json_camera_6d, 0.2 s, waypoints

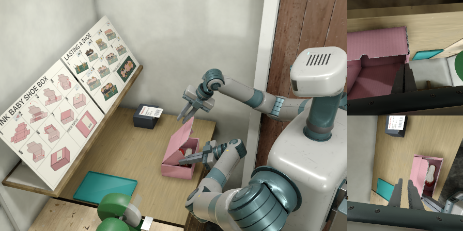R 37 16 1599, -48 61 63, 85 49 17, 16. L 38 204 1618, -87 25 43, -19 64 -74, 2. Base. Camera 2159, -4 -78 -63
{"right": {"position": [0.037, 0.016, 1.599], "rotation": [0.205, -0.621, 0.757, 0.852, 0.493, 0.175], "gripper": 0.016}, "left": {"position": [0.038, 0.204, 1.618], "rotation": [0.459, 0.726, 0.512, -0.187, 0.642, -0.744], "gripper": 0.002}, "base": [0.000, 0.000, 0.000]}

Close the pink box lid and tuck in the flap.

{"right": {"position": [0.037, 0.015, 1.599], "rotation": [0.206, -0.620, 0.757, 0.851, 0.495, 0.175], "gripper": 0.056}, "left": {"position": [0.038, 0.205, 1.619], "rotation": [0.468, 0.727, 0.503, -0.187, 0.637, -0.748], "gripper": 0.000}, "base": [0.000, 0.000, 0.000]}
